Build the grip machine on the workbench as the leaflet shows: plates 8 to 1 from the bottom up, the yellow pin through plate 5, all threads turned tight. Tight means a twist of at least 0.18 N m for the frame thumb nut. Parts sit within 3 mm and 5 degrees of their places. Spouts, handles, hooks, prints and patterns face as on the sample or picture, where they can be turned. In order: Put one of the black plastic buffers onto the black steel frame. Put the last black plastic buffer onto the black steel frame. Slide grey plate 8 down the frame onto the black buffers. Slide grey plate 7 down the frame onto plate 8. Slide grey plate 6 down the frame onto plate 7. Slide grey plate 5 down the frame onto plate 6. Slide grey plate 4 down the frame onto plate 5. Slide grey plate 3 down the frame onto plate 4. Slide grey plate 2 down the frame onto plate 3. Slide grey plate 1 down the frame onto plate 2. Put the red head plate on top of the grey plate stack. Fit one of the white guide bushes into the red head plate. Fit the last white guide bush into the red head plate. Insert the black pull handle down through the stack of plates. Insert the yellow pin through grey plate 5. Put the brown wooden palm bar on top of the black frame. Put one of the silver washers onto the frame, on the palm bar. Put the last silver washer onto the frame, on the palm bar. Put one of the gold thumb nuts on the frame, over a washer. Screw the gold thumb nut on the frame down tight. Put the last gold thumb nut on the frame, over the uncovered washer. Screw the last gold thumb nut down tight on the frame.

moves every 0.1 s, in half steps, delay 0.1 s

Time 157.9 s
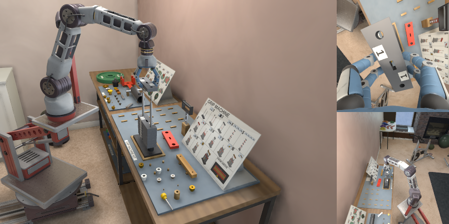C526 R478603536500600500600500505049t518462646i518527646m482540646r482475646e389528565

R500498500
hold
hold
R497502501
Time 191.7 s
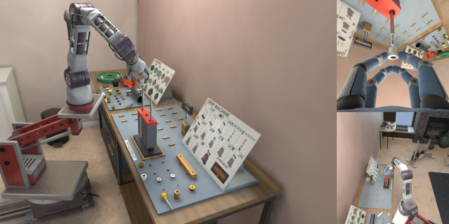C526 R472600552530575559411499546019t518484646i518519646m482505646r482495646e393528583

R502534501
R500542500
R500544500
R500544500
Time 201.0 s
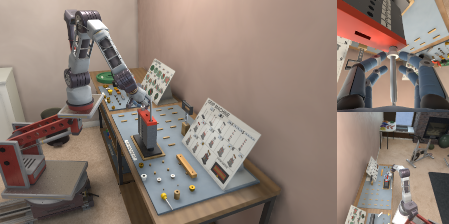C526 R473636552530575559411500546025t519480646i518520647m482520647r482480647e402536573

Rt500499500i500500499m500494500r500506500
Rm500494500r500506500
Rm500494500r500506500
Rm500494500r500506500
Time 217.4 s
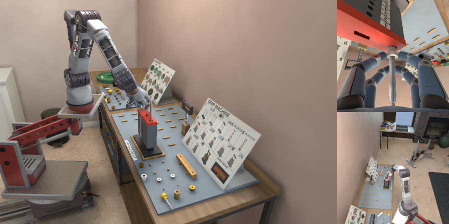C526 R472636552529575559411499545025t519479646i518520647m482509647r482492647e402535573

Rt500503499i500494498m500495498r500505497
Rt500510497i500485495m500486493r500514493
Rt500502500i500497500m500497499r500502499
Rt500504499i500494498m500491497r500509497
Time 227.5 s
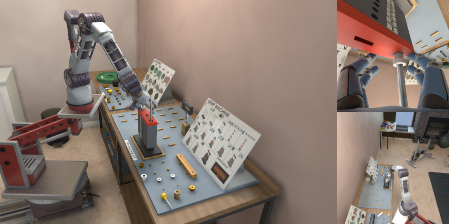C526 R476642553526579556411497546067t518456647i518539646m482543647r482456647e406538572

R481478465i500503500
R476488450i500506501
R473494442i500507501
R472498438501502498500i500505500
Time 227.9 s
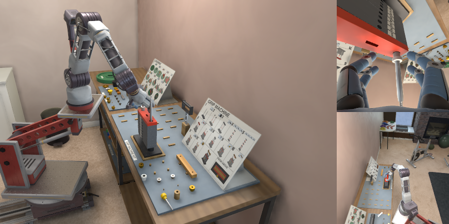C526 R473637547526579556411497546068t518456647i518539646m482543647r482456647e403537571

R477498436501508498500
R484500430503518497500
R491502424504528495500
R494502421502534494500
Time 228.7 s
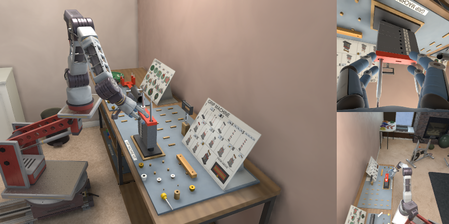C526 R470638518547575547430500571072t518456647i518544647m482543647r482456647e398543557

R536516512501504498500
R536516518
R531516518
R519510518
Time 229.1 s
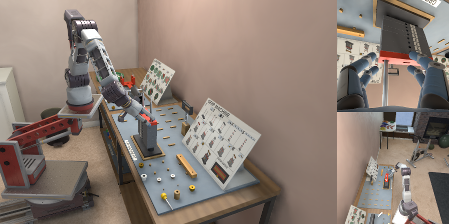C526 R478642520549574546432500573072t518456647i518544647m482543647r482456647e402545557

R507506515
R502502507
hold
hold
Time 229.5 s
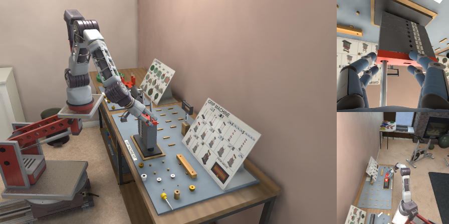C526 R479643522549574546432500573072t518456647i518544647m482543647r482456647e403545558

hold
R499500504
R496500505
R496500505
R496500505t500501500
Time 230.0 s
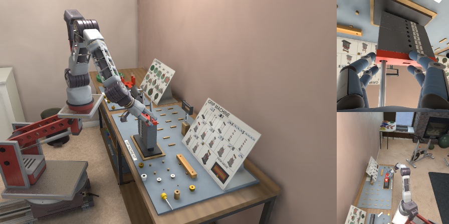C526 R479643523549574546432500573073t518455647i518544647m482543647r482456647e403545558

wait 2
Rt500504500
hold
Rt500505500
R497500503
R496500505t500506500
hold
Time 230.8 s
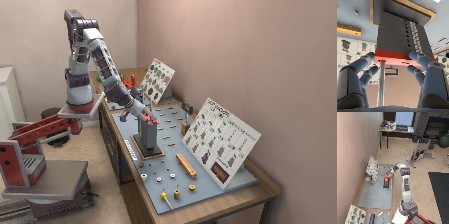C526 R478643523549574546432500573075t519454647i518544647m482543647r482456647e403544559

Rt500506499
hold
Rt500506499
Rt499507500
R502498494
R501496487
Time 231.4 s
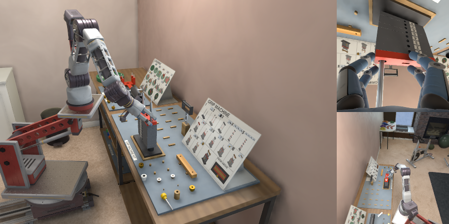C526 R478643523549574546432500573074t519455646i518544647m482543647r482456647e403544559

R484490481
R465482478t500503500
R451478481499496502500
R450478496499488504500t501497500
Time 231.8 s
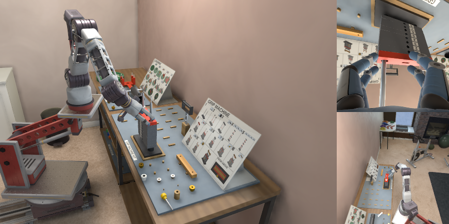C526 R475641520549574546432500573068t518461646i518544647m482543647r482456647e401544558

R463482529497476503500t501496500
R483488562496466505500t500495500
R497492580497460507500t500497500
R503496582496464509500
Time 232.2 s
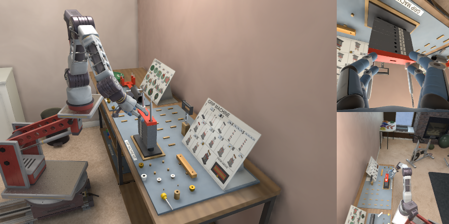C526 R467637525540576551422500562071t519457646i518544647m482543647r482456647e398541561

R511500577498474506500
R519500569499486502500
R526504561
R527502559
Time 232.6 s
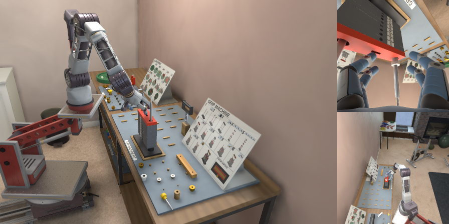C526 R469637541527578556411497546072t518456646i518544647m482543647r482456647e402538568

R526508550
R521512540
R515518523
R508520507
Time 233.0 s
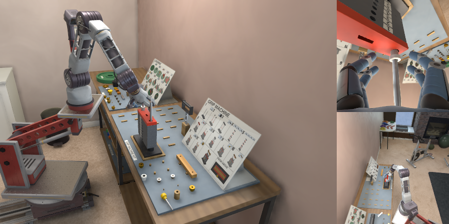C526 R474639552526578556411497545072t518456646i518544647m482543647r482456647e404536573

R505522498
R503518497
R506510496
R506502496
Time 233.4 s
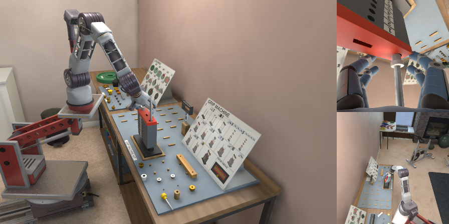C526 R475643553526578556411497546072t518456646i518544647m482543647r482456647e406538572

R504500495
R501500498
hold
Ri500499500
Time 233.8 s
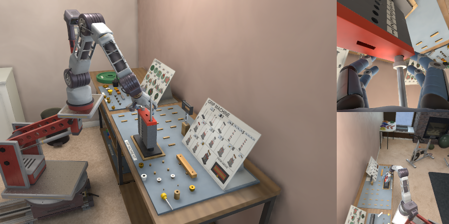C526 R476643552526578556411497546073t518456646i518545647m482543647r482456647e407539571

hold
hold
R503500499
R505500498
Ri500498500
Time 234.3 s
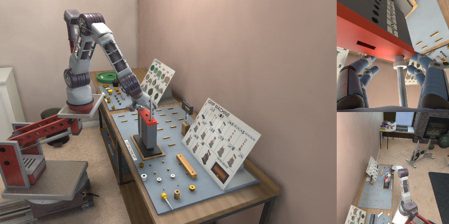C526 R476643552527578556411497546073t518456646i518545647m482543647r482456647e407539571

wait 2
R503500499i500496500
R505500498i500495500
hold
Ri500494500
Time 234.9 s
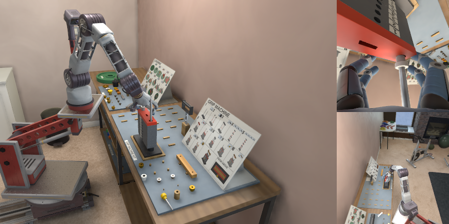C526 R477643552526578556411497546075t518456646i518546646m482543647r482456647e407539571

hold
Ri500493500
hold
hold
R503500499i500492500
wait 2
Ri500491500
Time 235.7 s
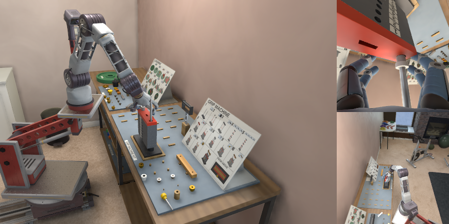C526 R477643552526578557411497546074t518456646i518545647m482543647r482456647e407539571

hold
hold
R497500503
R491498507
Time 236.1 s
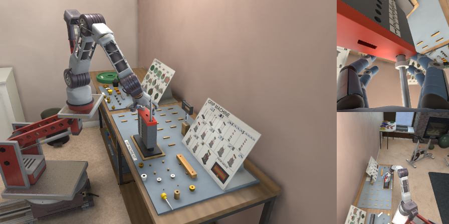C526 R477643552526578557411497546072t518456646i518544647m482543647r482456647e407539571

R489490506
R490482503
R492476499i500503500
R490476498501500496500i500506500
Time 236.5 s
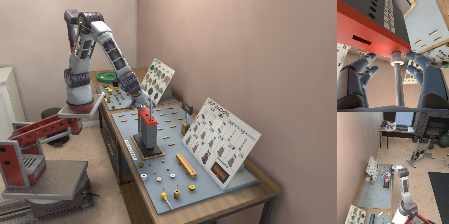C526 R475641553527578556411497546066t518456646i518537647m482543647r482456647e405537572

R486480497504500495500
R484482496505500493500i500504500
R491490496504500495500
hold
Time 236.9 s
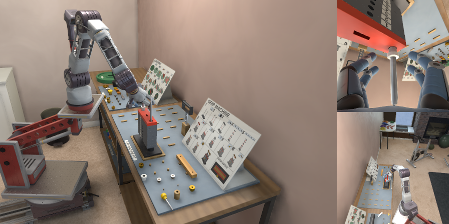C526 R473637552529576558411499546071t518456646i518543647m482543647r482456647e402536573

hold
Rt500502500i500498500m500498500r500502500
Rt500505500i500495500m500495500r500505500
hold
Rt500505500i500495500m500495500r500505500
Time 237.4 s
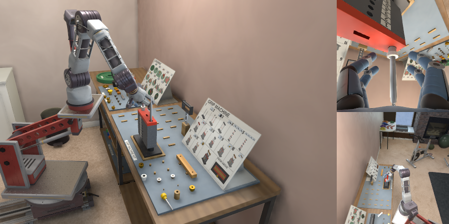C526 R473637552530575559411500546071t518457646i518543647m482543647r482457647e402535573

Rt500505500i500495500m500495500r500505500
Rt500505500i500495500m500495500r500505500
Rt500505500i500495500m500495500r500505500
Rt500505500i500495500m500495500r500505500
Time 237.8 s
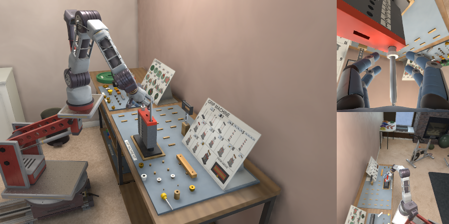C526 R473637552530575559411500546057t518464647i518536647m482536647r482464647e402535573

Rt500505500i500495500m500495500r500505500
Rt500505500i500495500m500494500r500506500
Rt500505500i500495500m500494500r500506500
Rt500505500i500495500m500494500r500506500
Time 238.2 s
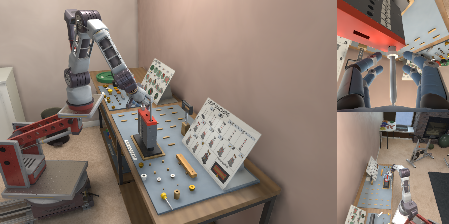C526 R473637552530575559411500546045t518470647i518531647m482530647r482469647e402535573

Rt500505500i500495500m500494500r500506500
Rt500505500i500495500m500494500r500506500
Rt500505500i500495500m500494500r500506500
Rt500505500i500495500m500494500r500506500
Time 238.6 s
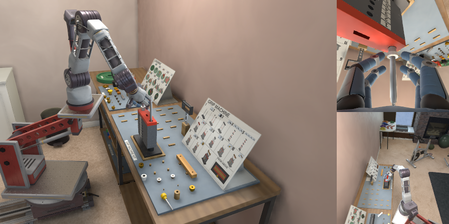C526 R473637552530575559411500546034t518476647i518525647m482524647r482476647e402535573

Rt500505500i500495500m500494500r500506500
Rt500505500i500495500m500494500r500506500
Rt500501500i500495500m500494500r500506500
Rt500499500i500499500m500494500r500506500
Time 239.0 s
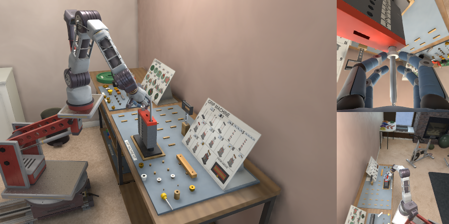C526 R473637552530575559411500546024t518481647i518520647m482517647r482483647e402535573

Rm500494500r500506500
Rm500494499r500506499
Rm500494499r500506499
Rm500494500r500506500
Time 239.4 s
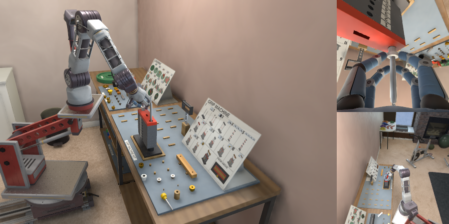C526 R473637552530575559411500546025t518480647i518520647m482510647r482490647e402535573

Rt500501499i500498499m500498500r500503500
Rt500508497i500489496m500492496r500508496
Rt500514495i500480492m500483490r500517490
Rt500518493i500474489m500477486r500522486
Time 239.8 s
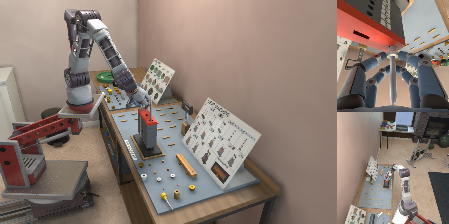C526 R473637552530575559411500546024t518480647i518519647m482507647r482493647e402535573

Rm500479487
Rt500517493m500479488r500521488
hold
hold
R500492500
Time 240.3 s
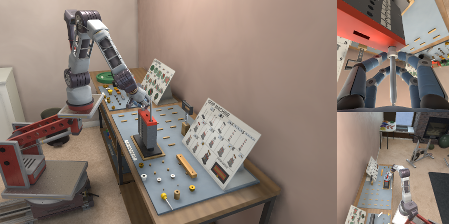C526 R473637552530575559411500546019t518482646i518517646m482505645r482495645e402536573

R500484500
hold
R500496500
hold
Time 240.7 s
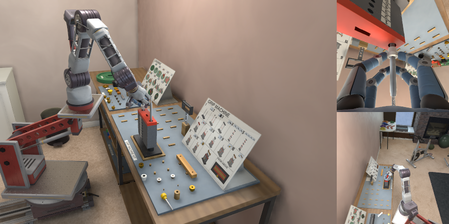C526 R473635552530575559411500546019t518482646i518517646m482505645r482495645e401535573

hold
R500504500496500500500
R500508500491500501500
R500510500493500502500
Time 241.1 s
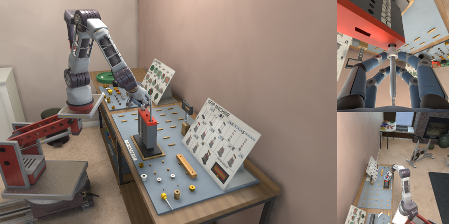C526 R473635552530577557411500546019t518482646i518517646m482505645r482495645e401535574

R500512500t500513495i500482493m500484492r500516492
R500510500t500504499i500493498m500494498r500506498
Rt500499500i500501500m500501500r500499500
hold
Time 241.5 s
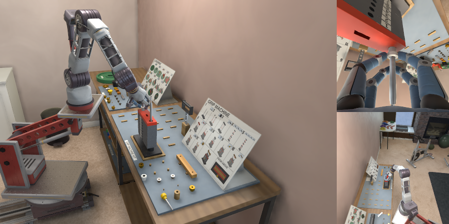C526 R473637552529578555411501546021t518481646i518518646m482506646r482494646e402535574

hold
Rt500499500i500500499m500500499r500500499
Rt500497500i500502500m500502500r500498500
Rt500493500i500506500m500508500r500492500
Ri500506500m500512501r500488501
Rt500497500i500504500m500513501r500487501
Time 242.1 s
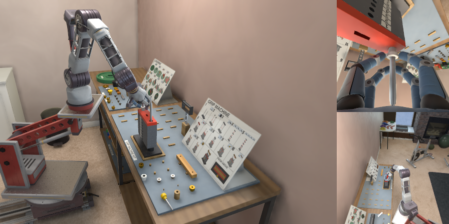C526 R473637552529578555411501546031t518475647i518522646m482511646r482489646e402535574

Rt500501500i500501500
Rt500503500i500498500
Rt500503500m500503500
Rr500499500
hold
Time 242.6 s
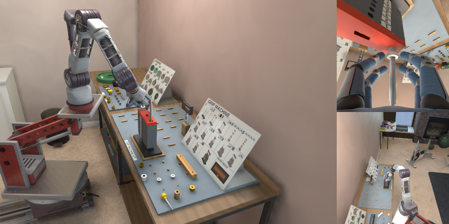C526 R473637552529578555411501546031t518477646i518523646m482522647r482478647e402535574

hold
R500492500
R500486500504500500500
R500482500507500498500
R500484500507500498500
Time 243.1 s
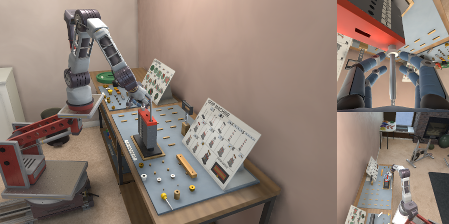C526 R473635552529577557411500546030t518477646i518523646m482523647r482478647e401534574

hold
R500496500
hold
Rt500503500i500497500m500497500r500504500
Rt500505500i500496500m500495500r500505500
